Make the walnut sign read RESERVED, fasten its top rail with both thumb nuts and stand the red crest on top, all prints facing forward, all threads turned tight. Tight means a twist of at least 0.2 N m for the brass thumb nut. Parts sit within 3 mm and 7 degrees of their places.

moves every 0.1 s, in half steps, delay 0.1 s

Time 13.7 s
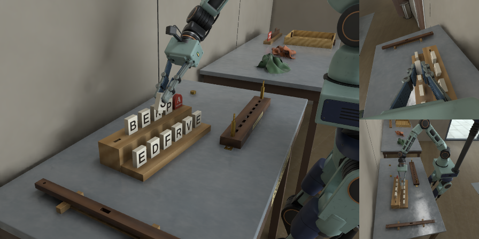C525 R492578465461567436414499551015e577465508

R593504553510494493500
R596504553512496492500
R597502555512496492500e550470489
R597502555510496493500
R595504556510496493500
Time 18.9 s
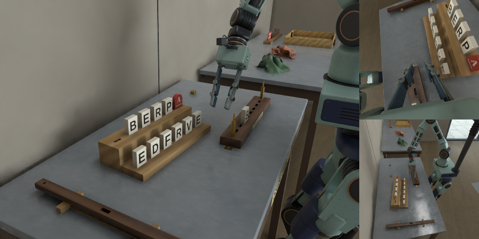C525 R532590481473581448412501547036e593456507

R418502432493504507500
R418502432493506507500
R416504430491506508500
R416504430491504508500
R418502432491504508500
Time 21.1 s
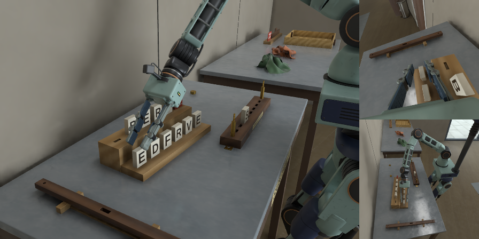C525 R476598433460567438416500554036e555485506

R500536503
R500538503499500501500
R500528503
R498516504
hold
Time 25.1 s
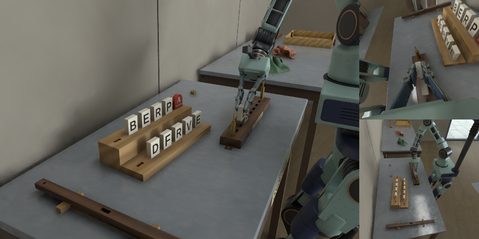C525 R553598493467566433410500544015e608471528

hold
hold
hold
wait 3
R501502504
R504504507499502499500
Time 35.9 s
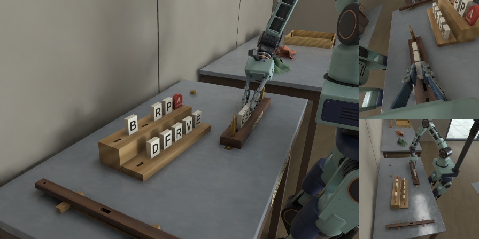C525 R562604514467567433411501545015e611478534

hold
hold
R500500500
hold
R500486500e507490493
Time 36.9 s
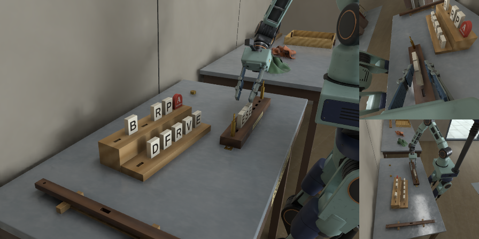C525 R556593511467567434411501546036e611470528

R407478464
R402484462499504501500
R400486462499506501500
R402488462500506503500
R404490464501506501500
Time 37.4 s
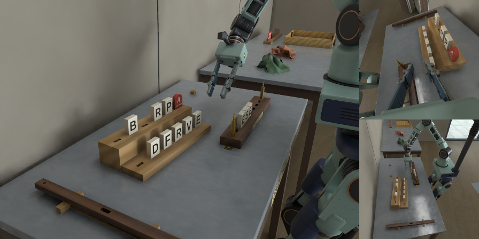C525 R530587501465567434413501549036e599467523

R401488464
R402488462500504503500
R405490462500506503500
R408490465501506501500
R413490468501504501500
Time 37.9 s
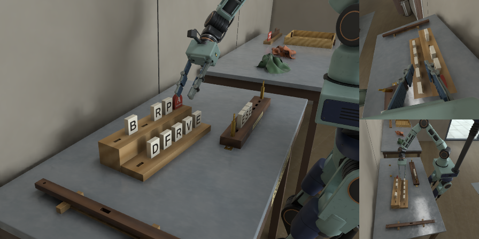C525 R503584490462567436415501552036e586470519

R425492472500504503500
R434496476e470516495
R446504479e473518498
R462514486e475520499
R476514492e484516501
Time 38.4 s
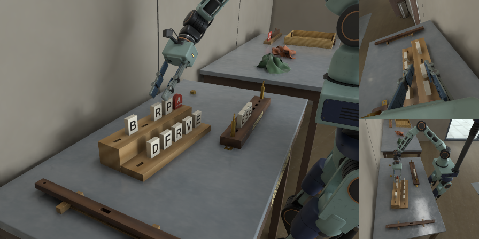C525 R485583482460566437415500553036e575474516

R490508498
hold
hold
hold
hold
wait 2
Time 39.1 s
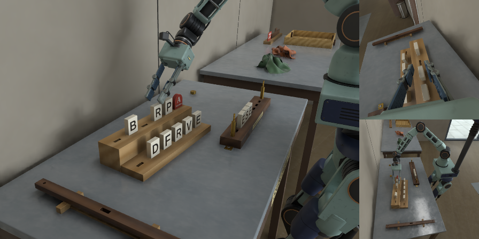C525 R483585482460566437416500554036e573476516

R501518499500500500494
R501536499500502500500
R500540500
R500532500
R500518500
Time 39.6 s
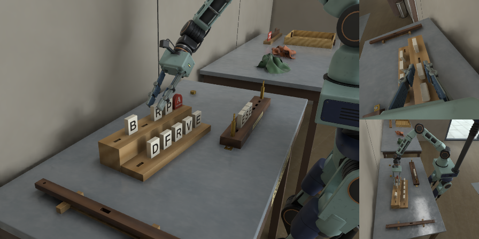C525 R483592482459566437416500555030e571480518

hold
hold
R500500500501500499470
hold
hold
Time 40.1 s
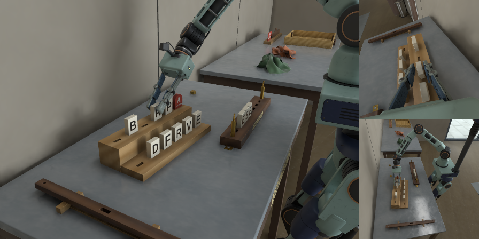C525 R483593482459567437416500555024e570481519

hold
hold
hold
R500496500
R500478500
R503458500
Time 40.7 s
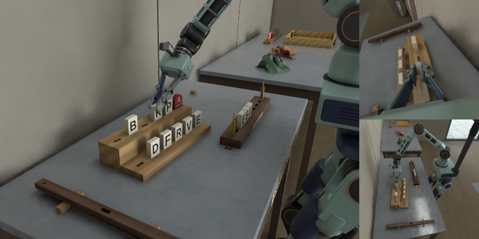C525 R483593482459567438416500555015e570481518

R508438503
R519430509
R547444524500498500500
R576468538499496501500
R590490545497496500500
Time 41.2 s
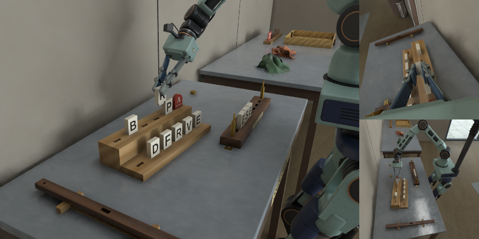C525 R488578485459567438416499554015e578469514

R596500548499496499500
R596502545499494499500
R596502545499494499500
R596504548e550490513
R594504546499494499500e549494515
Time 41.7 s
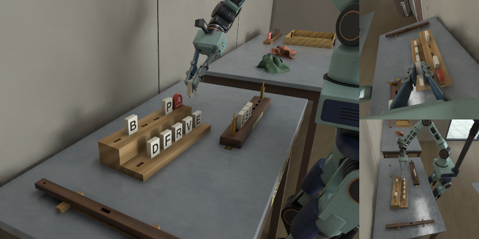C525 R514577497461567436414500552015e593464517

R594502546
R596502548501496499500
R597504546501496499500
R596504545499494499500
R593504545499494499500
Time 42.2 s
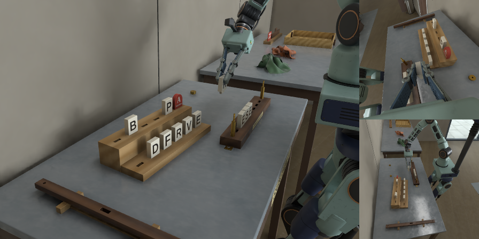C525 R540578510463567435413499549015e606461519

R593506548
R590516545500496500500
R581530540500494500500
R554552526
R525566512e508544541
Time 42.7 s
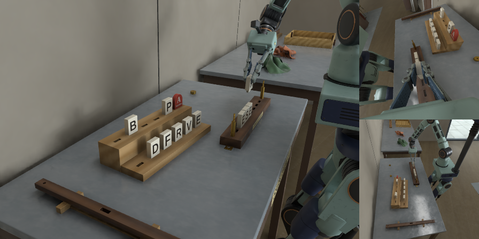C525 R565581523466566434411499545015e615464523

R508568503500498497500e503544538
R500558503
R497546500
R499532499
R500518500
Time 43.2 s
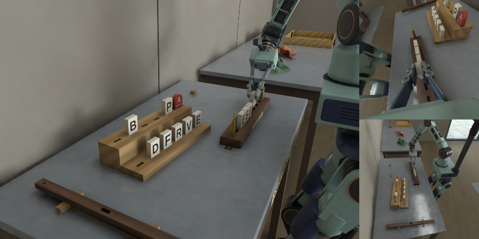C525 R568597524467566433410501544015e616476533

hold
R500500500
hold
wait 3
R497502497
R494506497
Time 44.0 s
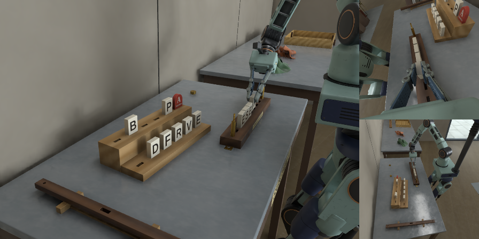C525 R568600524467567433410501544015e615477534

R494510497501500499500
R499512499
R501514499
R500514500
R500512500
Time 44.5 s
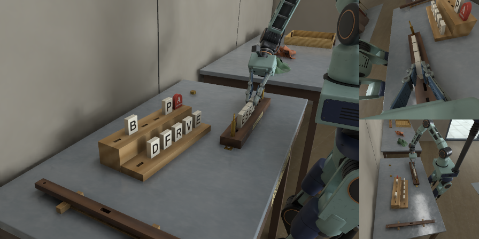C525 R567603524468567433410501544015e615479535

R500510500
hold
hold
R501504501500500500521
hold
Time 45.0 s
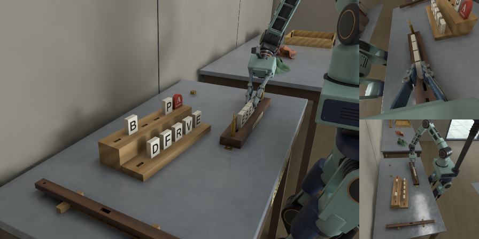C525 R567604524468567433410501544015e614480536

R500504500
hold
hold
hold
R499486499
R496464498
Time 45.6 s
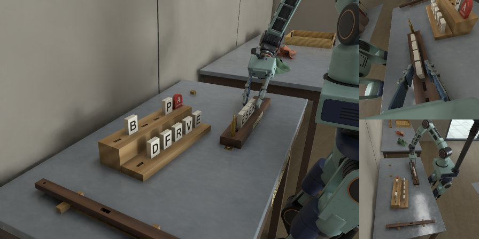C525 R567605524468567433410501544036e614480536

R481450488
R459446473500502500500
R437458458500504500500
R426480449501504501500
R419494447501504501500
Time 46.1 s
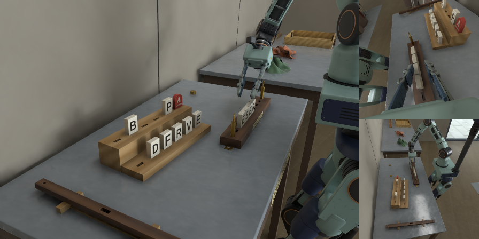C525 R559593518467567434411501546036e611471529

R417500446500506500500
R414504446499506501500
R416504444500506503500e469506496
R416504444501506501500e468506494
R419502447501506501500
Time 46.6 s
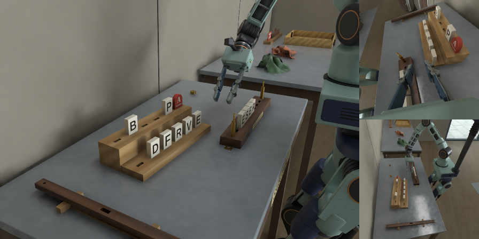C525 R536593502463567436413500550036e601470526

R419504447501506501500
R427504453501506501500
R438504459
R445506464500504500500
R454512471
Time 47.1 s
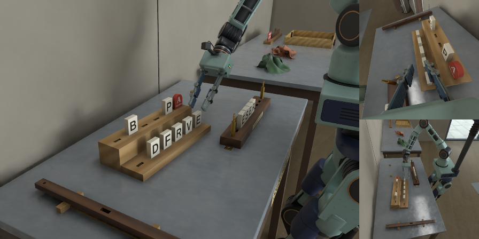C525 R515594489461568438415500553036e590472524

R468518480
R482518487
R493510495
R497502500501500501500
hold
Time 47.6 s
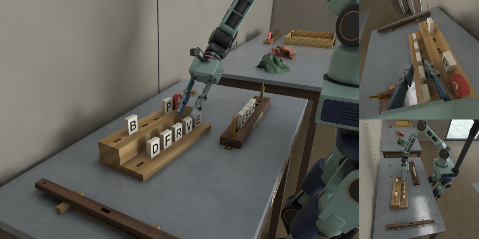C525 R508598483460568438416500554036e584477524

hold
hold
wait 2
R501518501500500500494
R501536501
R501540501
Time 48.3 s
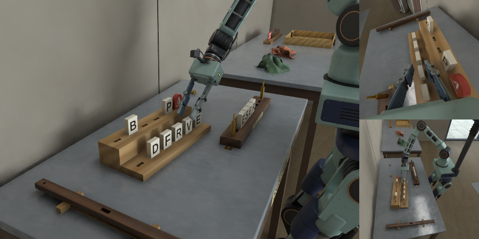C525 R508600484460568439416500554034e584478525

R501530501
R501516501
hold
R500500500
R500500500500498500470
hold
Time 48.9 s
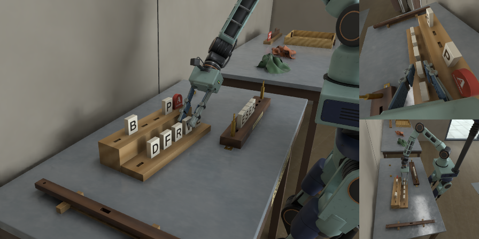C525 R508606484460568439416500554030e582483528

hold
hold
hold
hold
R500496500
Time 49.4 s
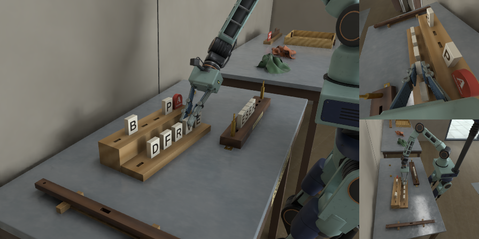C525 R508606484460568438416500554015e582483528

R500478500
R500456500
R500434500
R504420502
R518416513499498501500
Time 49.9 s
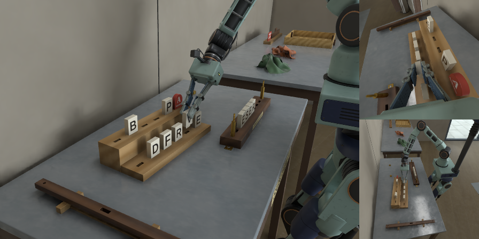C525 R508597484460568438416499554015e584476524

R536422527499496501500e546446474
R559454546
R577484560497496500500
R585500566497494500500
R588504569
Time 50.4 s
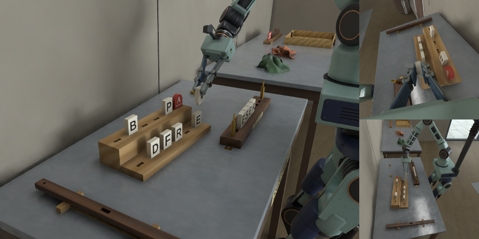C525 R520581493461568437415499552015e596463518

R587504564500496497500
R588504566500496497500
R585506566500494500500
R585506566500494500500
R585504566e539514519
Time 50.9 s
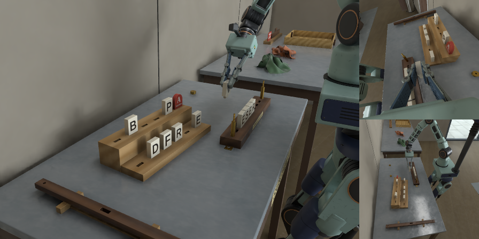C525 R544582512464567436413499548015e607463522

R584504564499496499500e537516520
R582510563499496499500e532520522
R578516561500496497500e529524525
R565532549501496499500e522534529
R547548536
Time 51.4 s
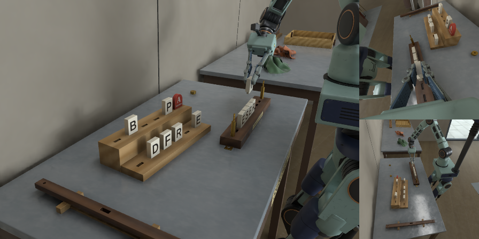C525 R566584529466567434411500546015e617468527

R523556516500498500500
R506556503
R499548499
R500534500
R500518500
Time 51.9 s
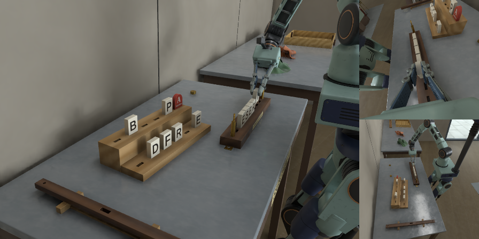C525 R573598534467567434410500544015e618479535

hold
hold
hold
hold
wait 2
R497502500500500497500
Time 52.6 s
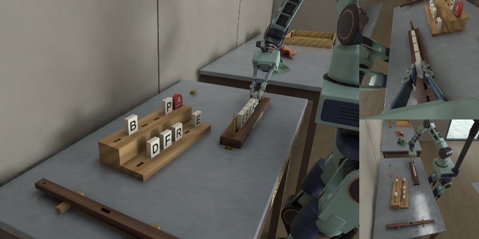C525 R573600534467568434410499544015e618480536

R493506498500500494500
R494508497
R499508499
R501510501
R501512501
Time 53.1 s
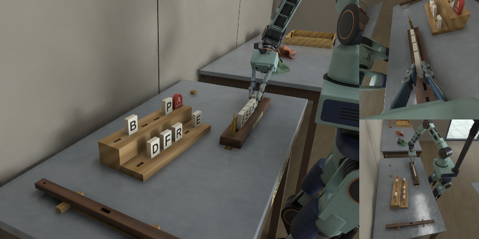C525 R572602534469568434410502544015e616481536

R500512500
R500508500
R500504500
R500504500
R500504500501500499500
hold
R500504500501500499521
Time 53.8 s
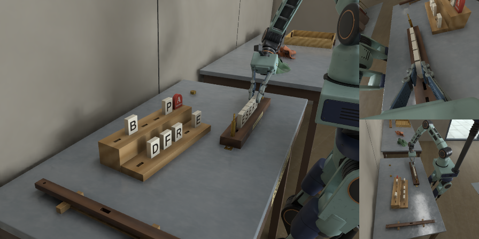C525 R572604534469568434410502544015e616483537

hold
hold
hold
R500496500
R496474498
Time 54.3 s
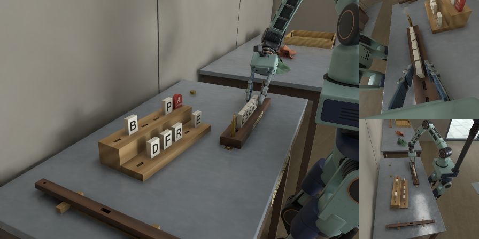C525 R572604534469569434410502544036e616483537

R488452492
R464446476
R438454459499502501500
R420474449499506501500
R412492443501506501500e474484486
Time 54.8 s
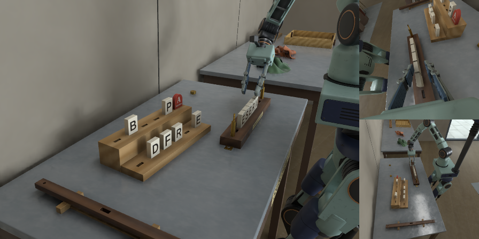C525 R564594529468569434411502545036e613474531

R410500441501506501500e472494490
R409502440500508503500e465498492
R410504441500508503500e462502491
R412504443500506503500e462504494
R417504446499506501500e463506496
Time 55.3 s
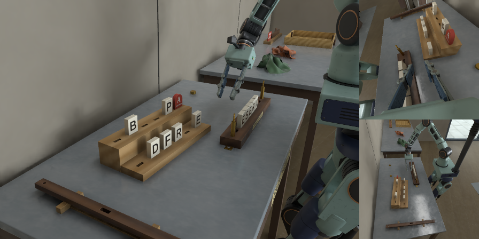C525 R539593512464568437414501550036e604472528

R421504450499506501500
R432506456501506501500
R443510462
R457516471
R471520483
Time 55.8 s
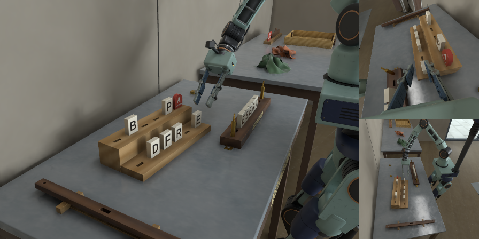C525 R520595499461568438416501554036e593474527

R485514492
hold
hold
hold
hold
